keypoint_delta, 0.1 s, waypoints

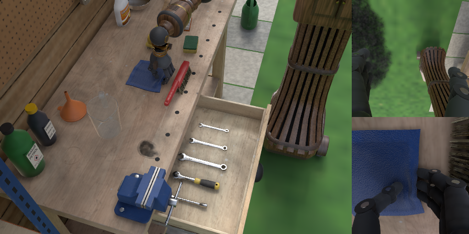R -120 1172 1165, -4 100 2, 92 4 -39, 22, tips 0 -23 145, 23 19 147, 0 18 147, -23 18 147. L 859 896 853, 0 100 0, -95 0 32, 126, tips 0 76 145, 23 -74 147, 0 -74 147, -23 -74 147. Camera 1350, -4 78 62, 100 5 0

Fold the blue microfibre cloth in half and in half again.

R500501500510500496492499503t500505500i500495500m500494500r500494500 L501500500499500500499500501
